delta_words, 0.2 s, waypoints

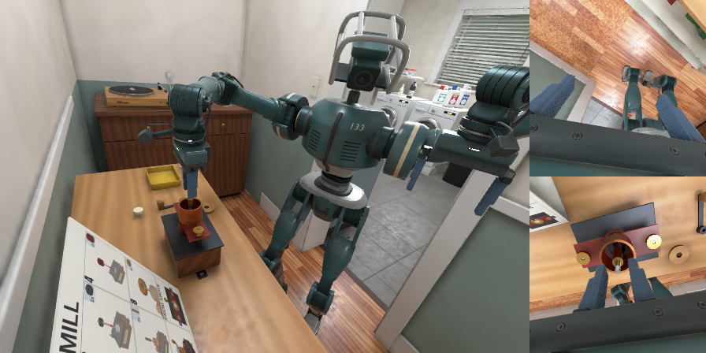R -141 324 498, 0 100 1, -51 -1 86, 29. L 392 213 404, 0 100 0, -82 0 57, 110. Base. Camera 529, 6 47 88, 99 -13 0

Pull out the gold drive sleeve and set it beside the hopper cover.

R down 12 L right 0 B500500500
